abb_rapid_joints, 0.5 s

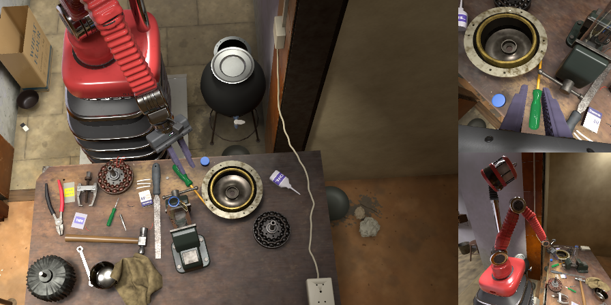R joints -33 19 132 20 -3 -21, 470 295 570, 45 28 -85, 56 -82 3, 25. Camera 1073 425 2101, -39 0 -92, 6 100 -2
MoveAbsJ [-33.5,19.2,131.9,19.7,-2.9,-21.4], vmax, fine, tool0;
g_MoveTo 25.5;

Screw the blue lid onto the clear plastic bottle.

MoveAbsJ [-33.9,18.9,129.2,12.0,4.3,-18.1], vmax, fine, tool0;
g_MoveTo 51.5;
